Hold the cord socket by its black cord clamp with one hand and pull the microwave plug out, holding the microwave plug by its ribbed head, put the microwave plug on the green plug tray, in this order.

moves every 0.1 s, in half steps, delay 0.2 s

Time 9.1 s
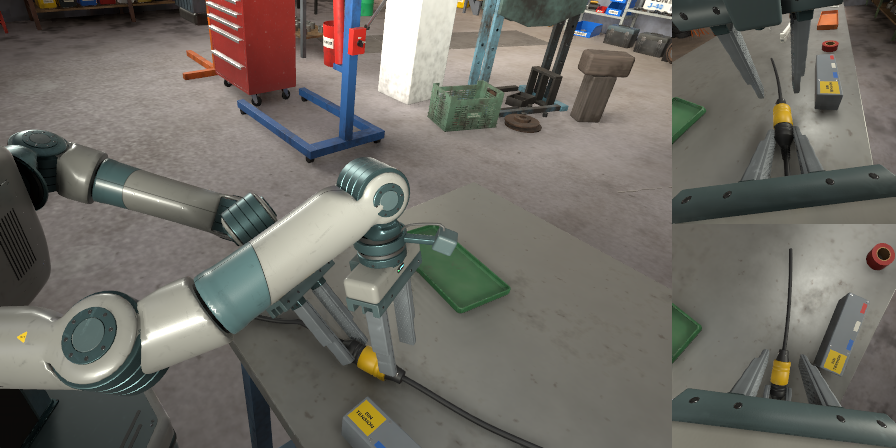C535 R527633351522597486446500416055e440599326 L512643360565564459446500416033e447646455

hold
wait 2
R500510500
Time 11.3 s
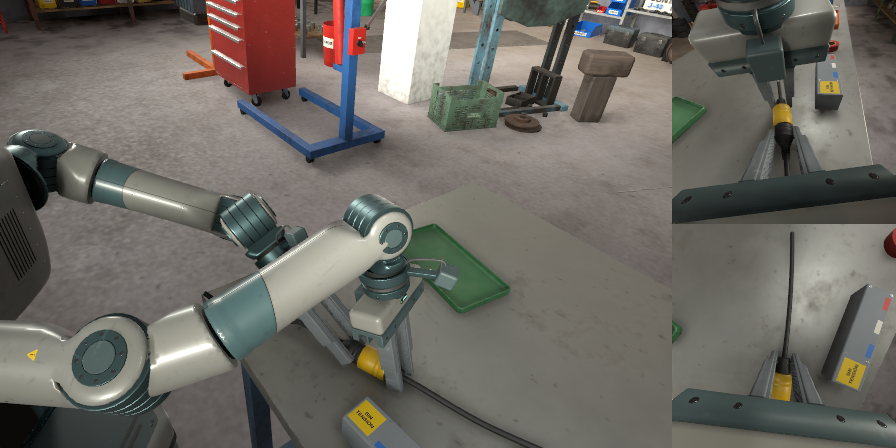C535 R529645350521597486446500416025e441606326 L512643361566564461449500414033e447646455

L477498502501522501500
R503498489497502497500 L477498496501528501500
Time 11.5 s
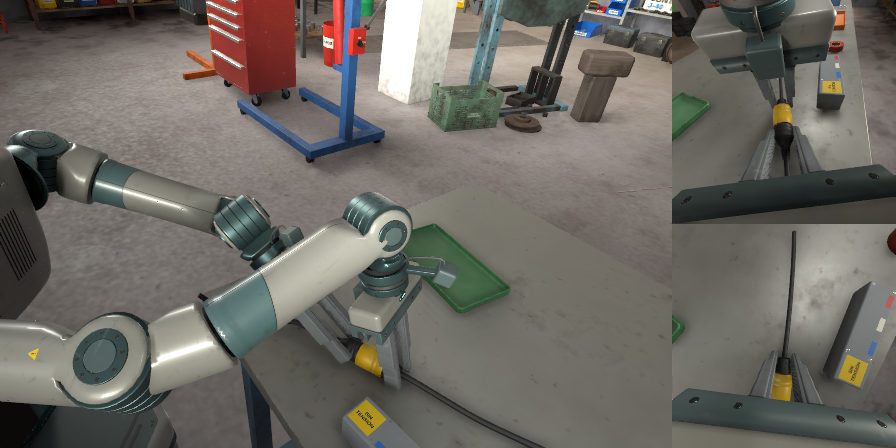C535 R528645351521597487446500416025e441606325 L511643362567564461450500414033e447647456

L482496501501516501500
R504498493 L486496508501496501500
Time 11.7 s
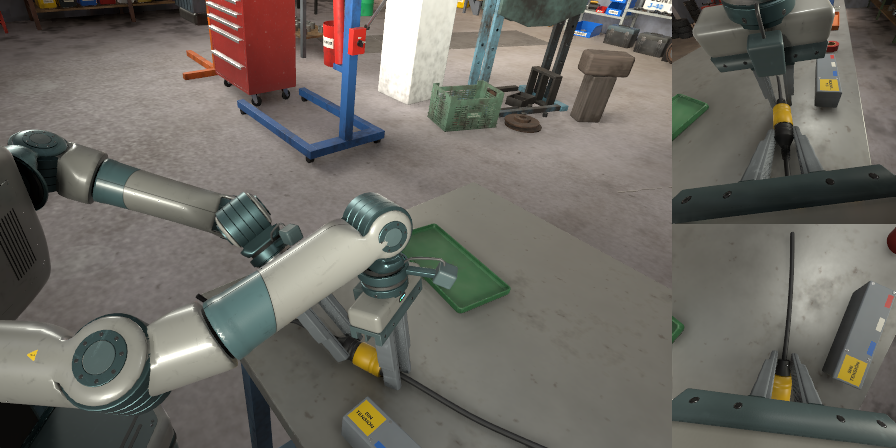C535 R528645350520597487446500416024e441606325 L510643362564564457445500417033e447647458

L490496512501480501500
L494496517501474501500
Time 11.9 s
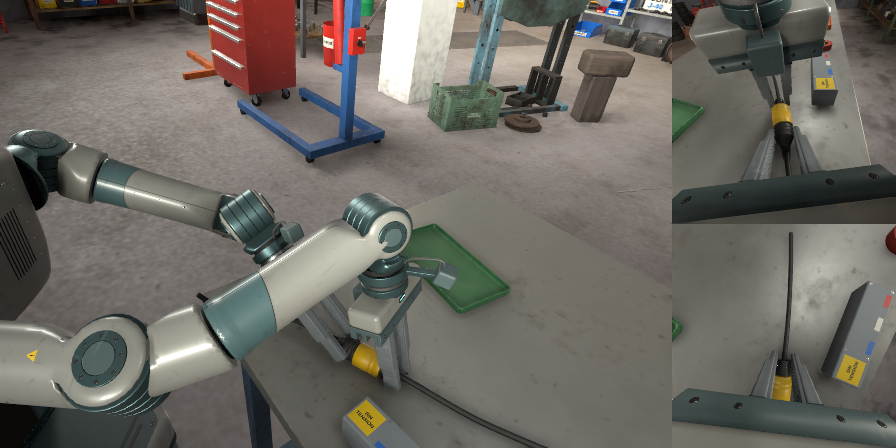C535 R528645350520597487446500416023e441606325 L510643362564564456444500417033e447648458

L491498514501486501500
L487498507501506501500
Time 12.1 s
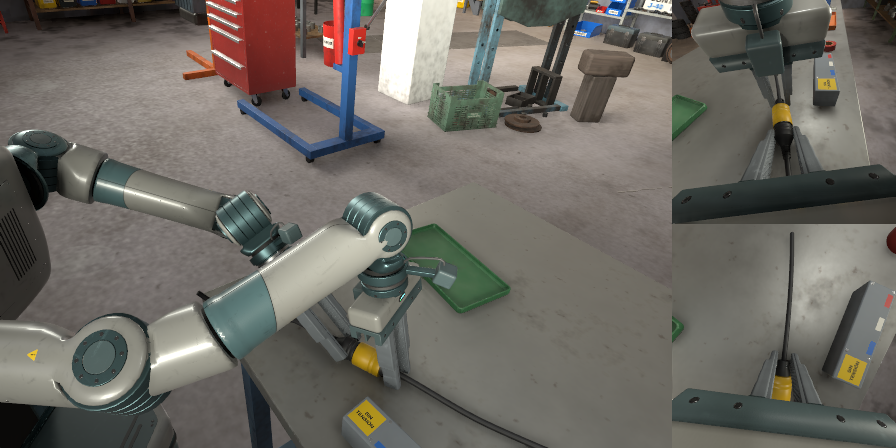C535 R528645351520597487446500416023e441606325 L510643362566564460449500414033e447647457

L482496501501522501500
L477496496501528501500
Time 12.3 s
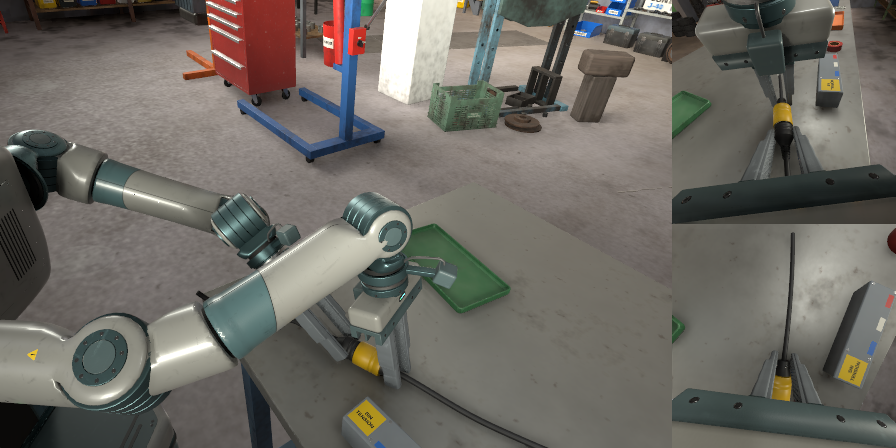C535 R528645351521597487446500416023e441606325 L510643363567563461449500414033e447647457

L480496499501514501500
L484496507501496501500
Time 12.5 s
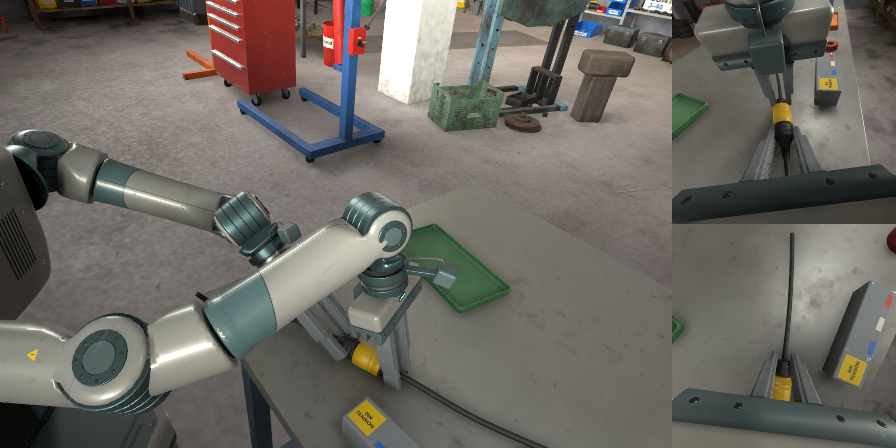C535 R528645351520597487446500416023e441606325 L509643362564564457444500417033e447648459

L490496512501480501500
L492496518501474501500
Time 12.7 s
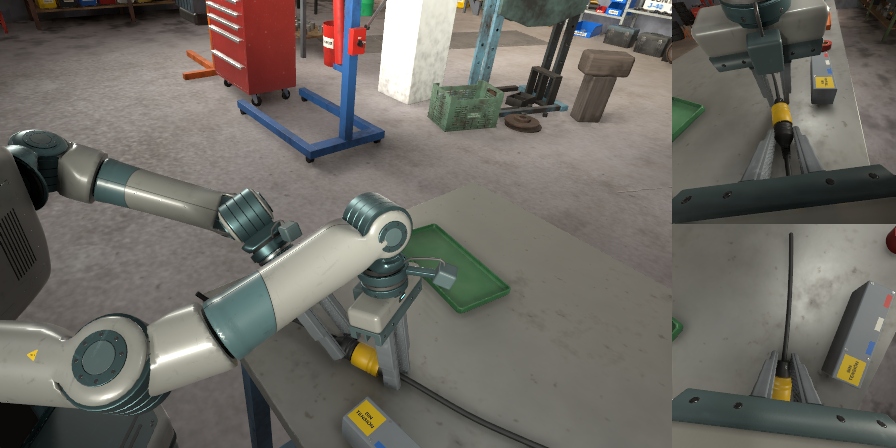C535 R528645350520597487446500416023e441606325 L509643362564563456444500417033e447648459

L491496514501486501500
L487496507501506501500
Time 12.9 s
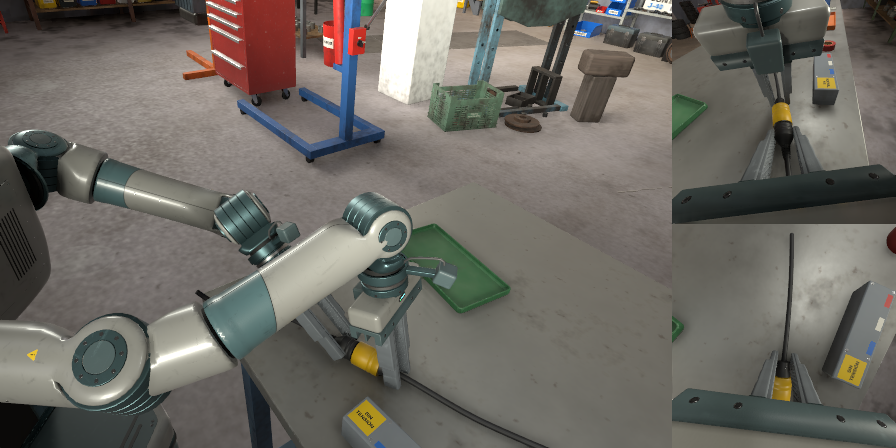C535 R528645351520597487446500416023e441606325 L509643363566563460448500414033e447648458

L482496501501522501500
L477496496501528501500
